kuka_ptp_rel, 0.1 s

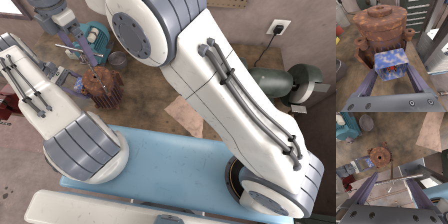R joints -63 47 48 0 85 -91, 538 297 373, 0 1 -100, -44 -90 -1, 80. L joints 55 83 52 25 94 21, 586 435 88, -6 -81 -59, -100 7 0, 67. Torso joints 903. Camera 221 -10 726, 43 8 -90, 16 -99 -1

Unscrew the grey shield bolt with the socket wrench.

R: PTP_REL {A1 0.21, A2 0.18, A3 -0.54, A4 0.11, A5 0.31, A6 -3.74}
R: GRIP(79.4)
L: PTP_REL {A1 0.03, A2 -0.10, A3 0.16, A4 -0.03, A5 -0.04, A6 -0.04}
L: GRIP(56.9)
